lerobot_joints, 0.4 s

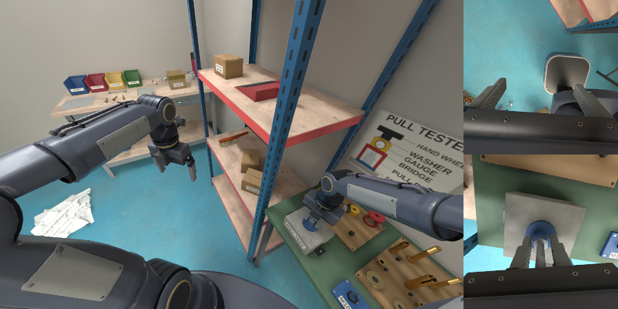R joints -13 23 -1 110 -24 54 58, 415 -163 90, 0 0 -100, -51 -86 0, 30. L joints 0 -7 -1 101 -20 86 0, 331 315 267, 0 0 -100, 0 -100 0, 110. Torso joints 505. Base. Camera 51 28 666, 71 24 -66, 33 -95 0
{"right_j1.pos": -12.7, "right_j2.pos": 23.3, "right_j3.pos": -0.8, "right_j4.pos": 109.8, "right_j5.pos": -24.2, "right_j6.pos": 53.7, "right_j7.pos": 58.2, "right_grip.pos": 27, "left_j1.pos": 0.2, "left_j2.pos": -7.1, "left_j3.pos": -0.8, "left_j4.pos": 100.7, "left_j5.pos": -20.2, "left_j6.pos": 86.3, "left_j7.pos": 0.3, "left_grip.pos": 100, "t1.pos": 504.9, "forward.pos": 0.0, "left.pos": 0.0, "turn_left.pos": 0.0}

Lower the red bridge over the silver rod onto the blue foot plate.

{"right_j1.pos": -13.4, "right_j2.pos": 21.3, "right_j3.pos": -0.3, "right_j4.pos": 108.5, "right_j5.pos": -23.3, "right_j6.pos": 57.1, "right_j7.pos": 57.7, "right_grip.pos": 58, "left_j1.pos": 0.2, "left_j2.pos": -7.1, "left_j3.pos": -0.8, "left_j4.pos": 100.7, "left_j5.pos": -20.2, "left_j6.pos": 86.3, "left_j7.pos": 0.3, "left_grip.pos": 100, "t1.pos": 504.9, "forward.pos": -0.1, "left.pos": 0.0, "turn_left.pos": 0.0}
